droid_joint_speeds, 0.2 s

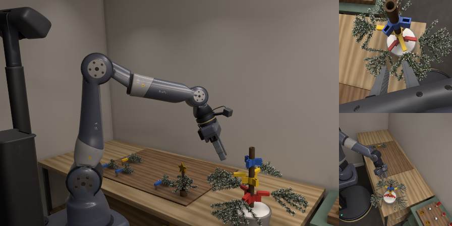R joints 41 16 88 -10 54 -152, 395 -336 258, 19 -35 -92, -90 -42 -3, 30. Torso joints 507. Base. Camera -466 -814 590, 76 63 -18, 63 -77 -4

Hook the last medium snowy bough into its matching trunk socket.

[-0.51, -0.23, 0.12, -0.05, 0.28, 1.11, 0.73, 0.000, 0.000, 0.000, 0.00]
